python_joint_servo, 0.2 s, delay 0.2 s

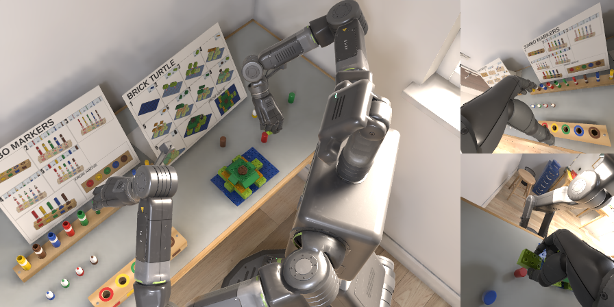R joints 77 80 -110 107 112 -77 -123, 224 -373 95, 0 -1 -100, -78 62 0, 15, tips 15 24 124, 17 65 126, 7 45 63, -10 42 57, -22 41 52. L joints 66 33 -48 117 45 -107 57, 470 135 336, 0 0 -100, -100 0 0, 96, tips 15 12 123, 21 -106 124, 4 -106 125, -13 -107 122, -28 -104 102. Torso joints 371. Base. Camera 92 596 1455, 14 -51 -85, -95 -32 4
right.servo_j([1.341, 1.390, -1.916, 1.870, 1.949, -1.345, -2.150])
right.gripper.move(0.015)
right.move_thumb(0.015, 0.024, 0.124)
right.move_index(0.017, 0.065, 0.126)
right.move_middle(0.007, 0.045, 0.063)
right.move_ring(-0.010, 0.042, 0.057)
right.move_little(-0.022, 0.041, 0.052)
left.servo_j([1.144, 0.576, -0.834, 2.033, 0.785, -1.873, 0.993])
left.gripper.move(0.096)
left.move_thumb(0.015, 0.012, 0.123)
left.move_index(0.021, -0.106, 0.124)
left.move_middle(0.004, -0.106, 0.125)
left.move_ring(-0.013, -0.107, 0.122)
left.move_little(-0.028, -0.104, 0.102)
torso.move(0.371)
base.move(0.000, 0.000, 0.000)

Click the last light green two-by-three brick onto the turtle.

right.servo_j([1.376, 1.150, -1.984, 1.979, 1.900, -1.251, -1.961])
right.gripper.move(0.000)
right.move_thumb(0.019, 0.048, 0.117)
right.move_index(0.019, 0.043, 0.117)
right.move_middle(0.007, 0.044, 0.063)
right.move_ring(-0.010, 0.042, 0.056)
right.move_little(-0.022, 0.042, 0.051)
left.servo_j([1.146, 0.574, -0.834, 2.033, 0.785, -1.876, 0.993])
